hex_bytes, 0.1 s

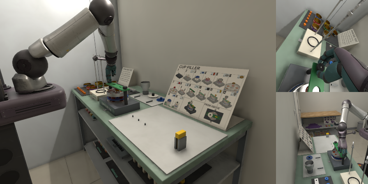R -216 215 1074, 0 100 0, -30 0 95, 19, tips 14 30 124, 24 64 125, 6 65 125, -10 40 62, -21 39 56. Base. Camera 382, -1 28 96, 100 5 0

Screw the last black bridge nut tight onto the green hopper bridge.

8047FD80780580399AF6F80A82B7E68017ED7F87FC7ED7F38017FF7ED7FC8007F4800800800
